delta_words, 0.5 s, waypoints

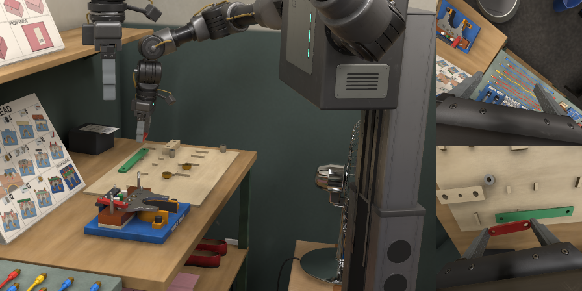R -229 579 2099, -10 99 3, -11 2 -99, 86. L -194 244 1209, 0 100 0, 16 0 -99, 110. Base. Camera 665, 1 28 96, 100 -3 0

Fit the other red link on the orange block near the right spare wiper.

R right 4 up 18 near 173 ccw 37 tipright 6 close 10 L up 1 away 1 tipaway 0
